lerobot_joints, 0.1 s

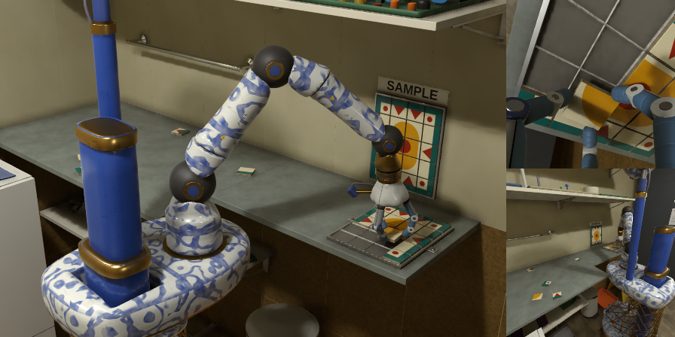R joints 36 28 -5 102 6 43 -49, 442 -315 41, 11 -6 -99, 99 8 11, 51, tips 0 -31 146, 30 17 147, -31 17 146. Torso joints 513. Base. Camera -815 -1154 838, 63 67 -39, 73 -68 1
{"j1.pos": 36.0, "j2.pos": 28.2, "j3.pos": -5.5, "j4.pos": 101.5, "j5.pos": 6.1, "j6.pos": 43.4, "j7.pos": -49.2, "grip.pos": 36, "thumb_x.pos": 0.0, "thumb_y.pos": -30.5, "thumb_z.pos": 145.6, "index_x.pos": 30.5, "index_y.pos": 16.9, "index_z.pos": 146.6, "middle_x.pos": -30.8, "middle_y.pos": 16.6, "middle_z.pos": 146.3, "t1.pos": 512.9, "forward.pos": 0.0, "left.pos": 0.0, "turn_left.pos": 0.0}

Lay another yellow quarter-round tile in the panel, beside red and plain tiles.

{"j1.pos": 36.8, "j2.pos": 29.1, "j3.pos": -4.9, "j4.pos": 102.4, "j5.pos": 6.9, "j6.pos": 41.5, "j7.pos": -50.2, "grip.pos": 25, "thumb_x.pos": 0.0, "thumb_y.pos": -26.1, "thumb_z.pos": 144.3, "index_x.pos": 20.1, "index_y.pos": 12.9, "index_z.pos": 143.6, "middle_x.pos": -20.0, "middle_y.pos": 12.1, "middle_z.pos": 143.5, "t1.pos": 512.9, "forward.pos": 0.0, "left.pos": 0.0, "turn_left.pos": 0.0}
